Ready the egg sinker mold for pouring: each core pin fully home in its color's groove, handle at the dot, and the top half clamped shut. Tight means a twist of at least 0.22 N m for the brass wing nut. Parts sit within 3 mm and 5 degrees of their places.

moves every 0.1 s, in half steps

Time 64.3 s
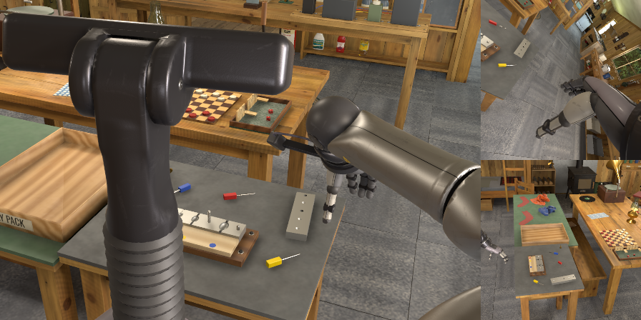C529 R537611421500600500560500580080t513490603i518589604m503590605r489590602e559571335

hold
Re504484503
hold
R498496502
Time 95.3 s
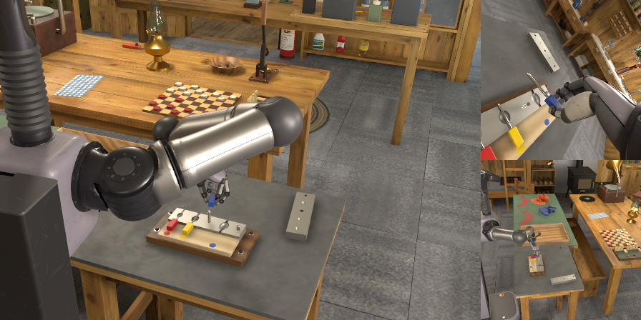C529 R484669507500600501600500492009t512527604i520550605m505549605r492536547e513597465

R517578450498558498500
R510592469498536500500t500513496
R505580485
R501552494
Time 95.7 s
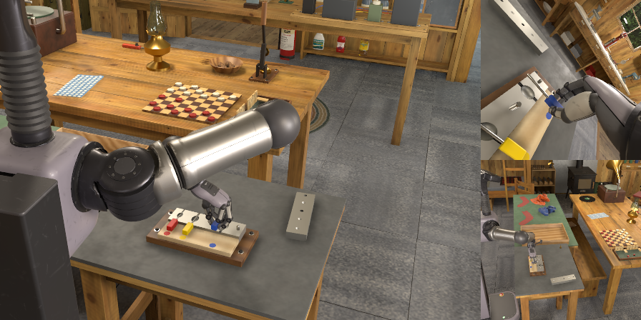C529 R486682501500600500594500467009t512527604i520550605m505549605r492536547e513600468

R498524498500502500500
hold
hold
hold
R496508499500496500500
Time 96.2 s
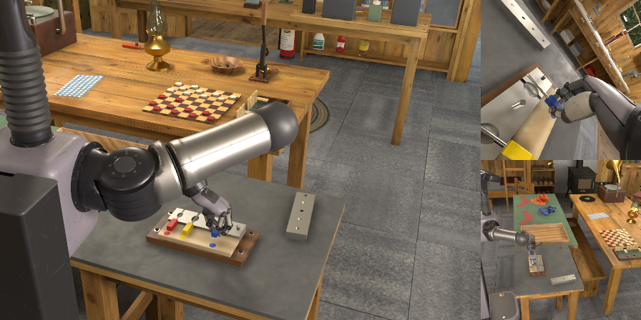C529 R486685500500600500594500466009t512527604i520549605m505549605r492536547e512602470

R494514499500494500500
R494520499
R496520499
R500516502
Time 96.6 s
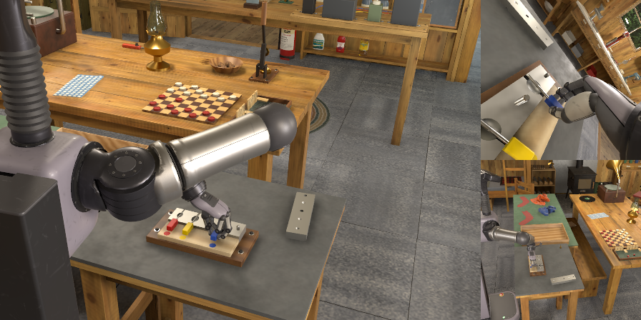C529 R486688500500600500595500468009t512527604i520549605m505549605r492536547e512603471

R501512504
hold
R499502504t500510497i499495498m500495498
R499500506t500503499i500498499m500498499
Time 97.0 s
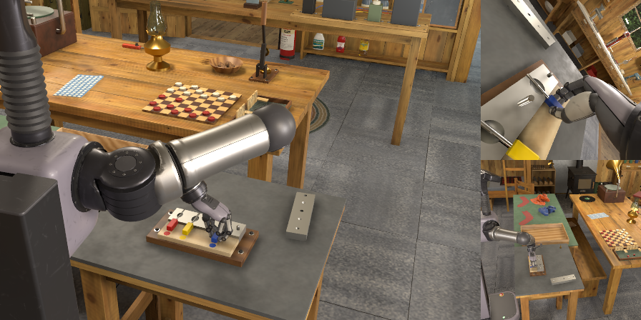C529 R486690501500600500595500468009t512527604i520549605m505549605r492536547e511603472

R499498506t500499500i500501500m500501500
Rt500498500i500502500m500502500
Rt500497500i500504500m500503500
Rt500497500m500503500
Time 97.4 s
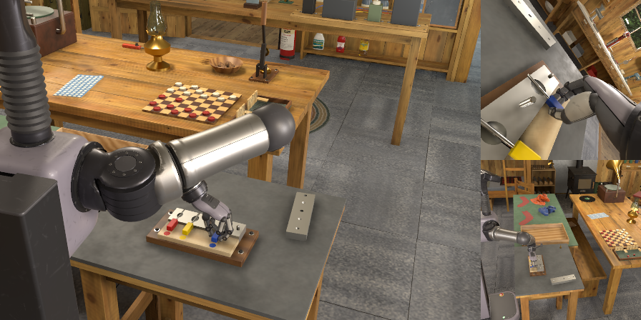C529 R486690502500600500595500468014t512525604i520552605m505551605r492536547e511603472

hold
Rt501499500i500502500m500504500r500499503
Ri500502500r500498505
R502486502r500498506
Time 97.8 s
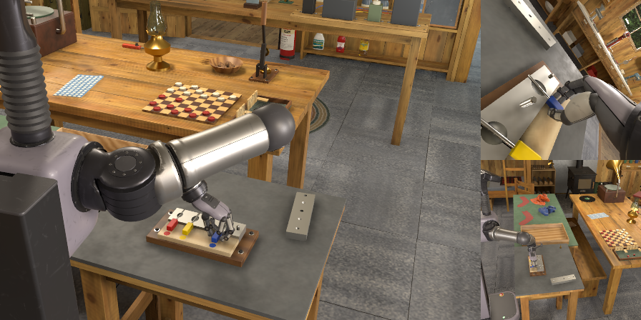C529 R486690502500600500595500468019t512523604i520555605m505555605r492535549e511603472

R507464505r500499505
R527448517500498498500t500492501i500509501m501509500r500500504
R559448537500496498500t500483501i500517501m501517500
R588460554t500477500i500523500m500522500
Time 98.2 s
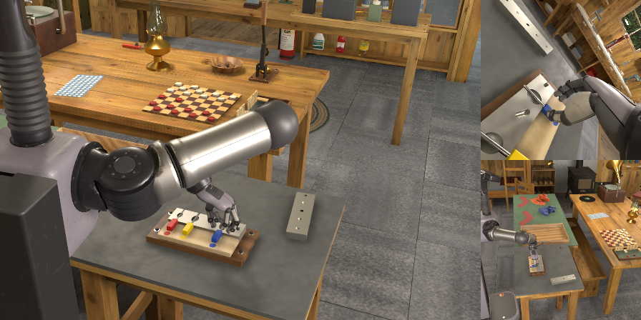C529 R490683504500600500595500469033t512517605i520563606m505563606r492534555e513600468

R608476568500496500500
R615488573500494500500
R617496573
R617502573500494498500e501514504
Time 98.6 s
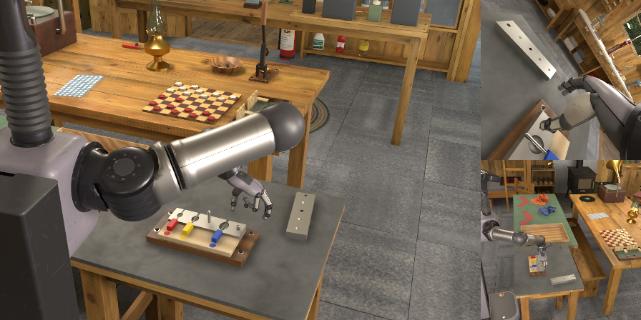C529 R508681515500600500596500471067t512500604i520580605m505579605r492534555e514599464

R619504574500494498500
R619506576502494498500
R617508573502494498500
R606512567502494498500
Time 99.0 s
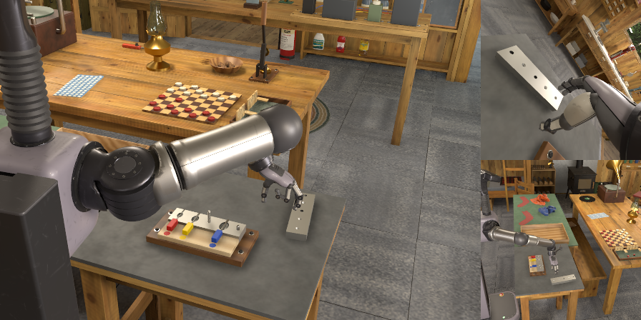C529 R527682527500600500597500474067t512499604i520580605m505579605r492534555e513602467

R588516556500494498500
R562516541
R532512524
hold
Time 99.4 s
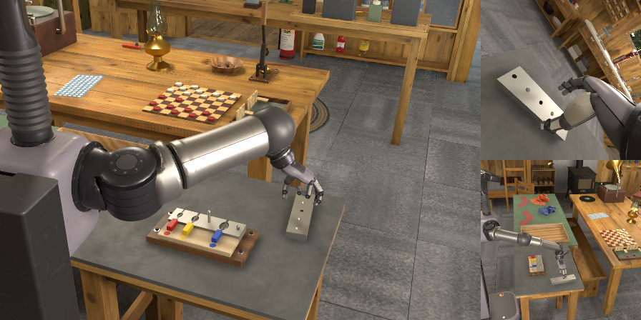C529 R539684535500600500597500477068t512499604i520580605m505579605r492534555e511606473

hold
hold
hold
R498514498
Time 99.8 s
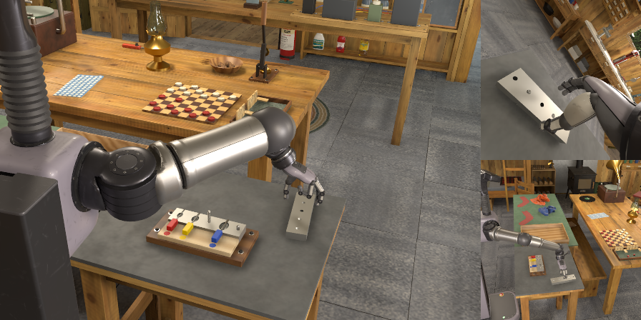C529 R540685535501600500597499477068t512499604i520580605m505579605r492534555e511606473

R498530498502500500500
R498544498
R498546500t500504500i500496500m500497500
R498542500t501510501i499495501m500496500
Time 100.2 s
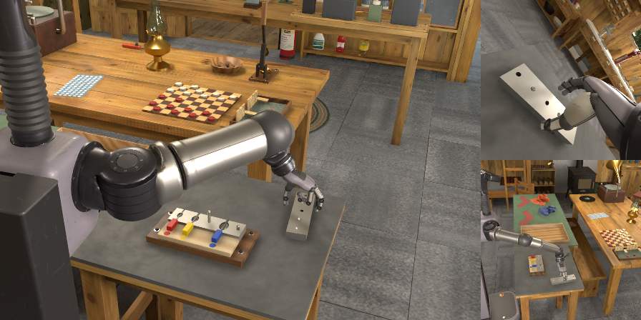C529 R540690535500600500597500477067t512499604i520580605m505579605r492534555e510609475

R498534500t500504500i500496500m500497500
R498524498t500505500i500495500m500495500
R496516497t500503500m500495500
R498508498t500504500i500495500
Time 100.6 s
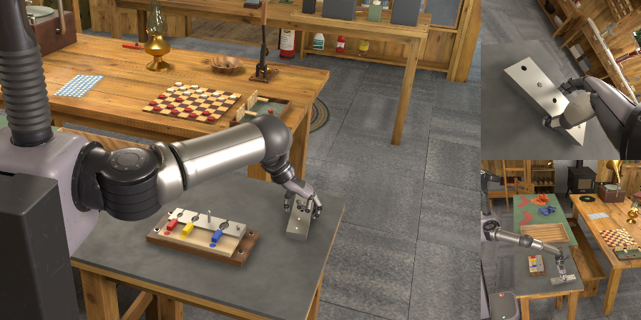C529 R540695535500600501597500477055t513506604i520574605m505574605r492534555e509611476

R498504500t500504500i500495500m500495500
Rt500504500i499500500m501500500
Rt500504500i500501500
R496500499t500505500i500497500m500497499
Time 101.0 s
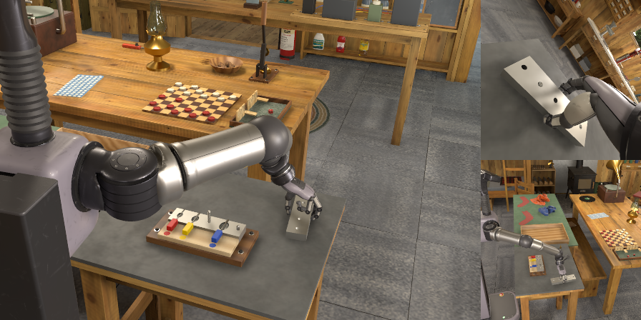C529 R540696535500600501597500477050t513510605i520573605m505573606r492534555e509612477

Rt501516498i500489499m500489498r500500498
R498500500t502527494i499482498m499483496
Rt503530492i498482498m499483496r500500497
R496486499t503531492i498482498m499482496
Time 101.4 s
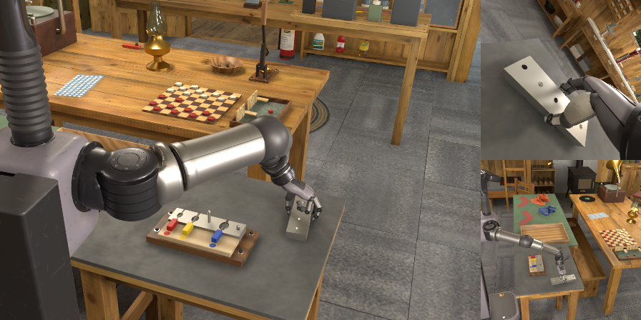C529 R540697535500600501597500477046t513512604i520570605m505571605r492534553e509612477

R496460499r500500498
R490428496500506500500r500500498
R479394492500516500500t502532491m500484496r500500498
R458384484500530500500
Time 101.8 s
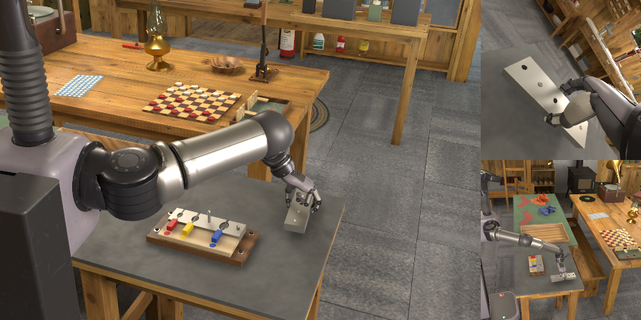C529 R539689535500600501597500474046t513511605i519570605m505569605r492534551e510607474

R437396479500548500500r500500498
R421420474500560500500
R413442473500566500500
R411458472500568500500r500501498
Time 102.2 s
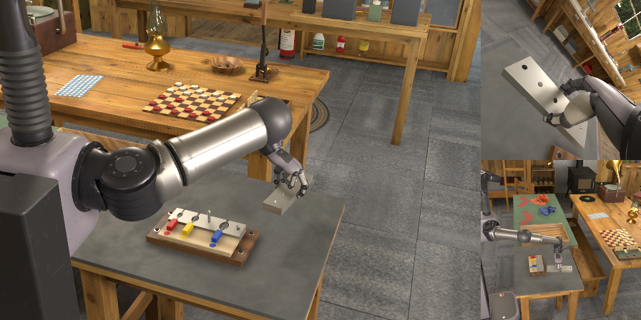C529 R530676532500600501588500452046t513511605i519570605m505569605r492534549e509601474

R411468472498568500500
R411474472498570502500
R410478472498570502500
R410482470500570502500t501532491r500501499
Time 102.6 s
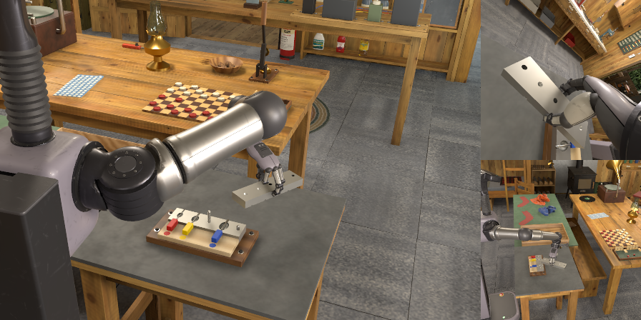C529 R515671527500600501560501420046t513511605i519570605m505569605r492535547e507599477

R410486470500570500500e490492510
R412488470500570500500
R412488470500568500500
R411490472500568500500
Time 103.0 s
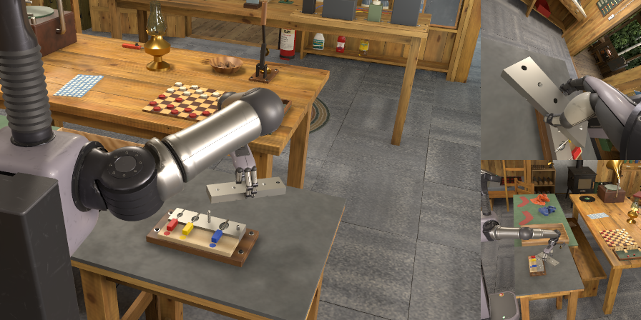C529 R501669523500600501525501403046t512511605i519570605m505570605r492536547e506598478

R411492472500568502500
R412498470500570502500
R412506470500570502500
R421520474500562500500
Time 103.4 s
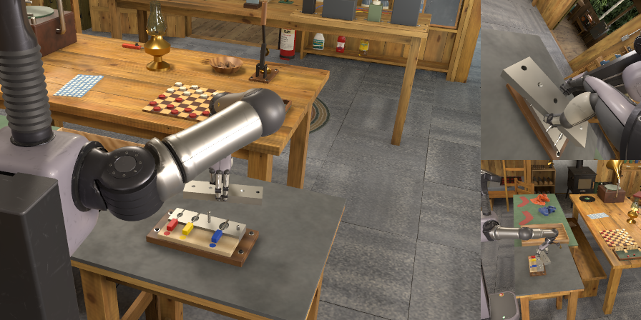C529 R487670519500600501487501401046t512511605i519570605m505570605r492536547e507598477

R439538479500548500500
R460542487500530500500
R479530492
hold
